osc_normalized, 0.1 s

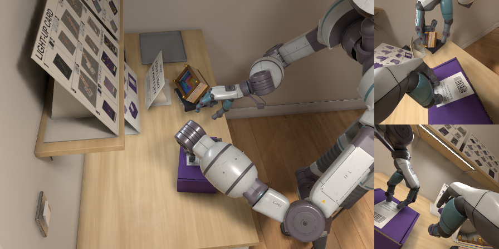R 595 -106 979, 51 -2 -86, 86 -3 51, 38, tips 21 18 153, 21 98 155, 9 54 92. L 671 41 898, 0 2 -100, -5 100 2, 26, tips 21 -35 153, 30 -81 155, 5 -81 155. Base. Camera 768 1037 2063, -6 -70 -71, -100 7 1

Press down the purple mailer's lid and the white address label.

[0.003, -0.024, 0.010, 0.004, 0.013, 0.013, 0.37, 0.000, 0.000, 0.000, 0.000, 0.000, 0.000, 0.000, 0.000, 0.000, 0.000, 0.000, 0.000, 0.000, 0.000, 0.000, 0.57, 0.000, 0.000, 0.000, 0.000, 0.000, 0.000, 0.000, 0.000, 0.000, 0.000, 0.000, 0.000]
